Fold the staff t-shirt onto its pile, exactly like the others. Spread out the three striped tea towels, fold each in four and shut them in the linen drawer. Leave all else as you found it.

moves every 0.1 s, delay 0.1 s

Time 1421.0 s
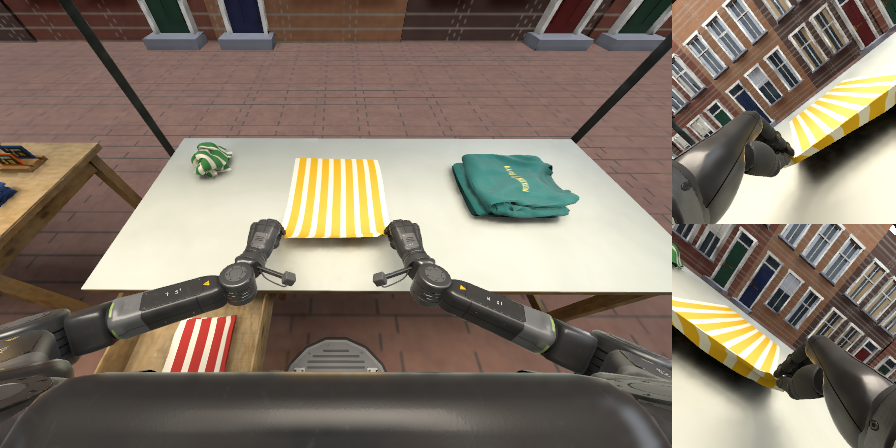C554 R538641344492581559489441580000t513543624i522551626m502550627r487547622l472549609e612606254 L457641344508581559488559420000t511457623i521453625m502451627r487453622l473451609e381598260 E500554

B474500500
B487500500
hold
hold
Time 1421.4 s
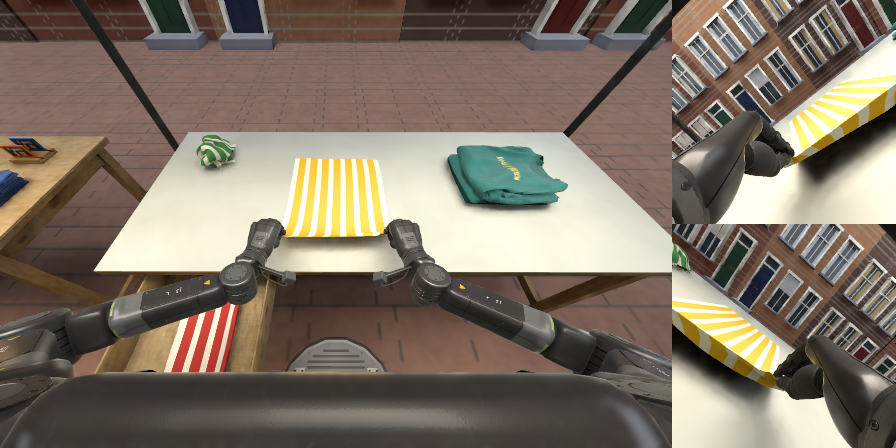C554 R538641344492581559489441580000t513543624i522551626m502550627r487547622l472549609e612606257 L457641345508581559488559420000t511457623i521453625m502451627r487453622l473451609e381599263 E500554

hold
hold
hold
hold
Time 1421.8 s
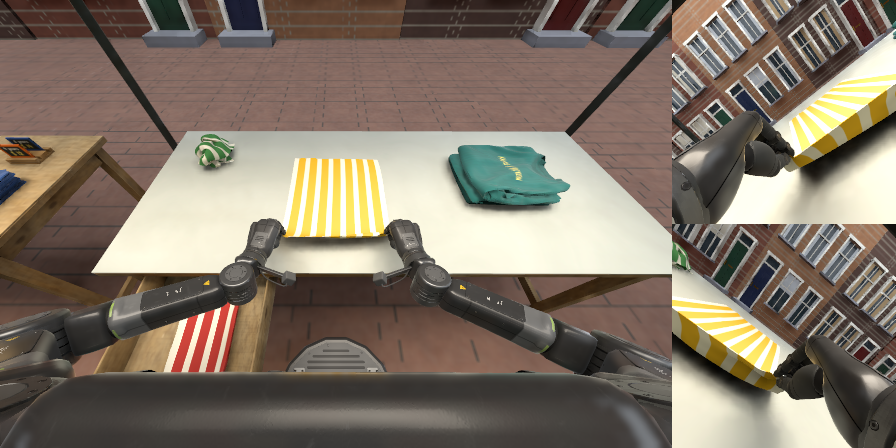C554 R538641343492581558489441580000t513543624i522551626m502550627r487547622l472549609e613606254 L457641343508581558488559420000t511457623i521453625m502451627r487453622l473451609e381598260 E500554

hold
hold
R500503499 L500503498
R500506496 L499506495
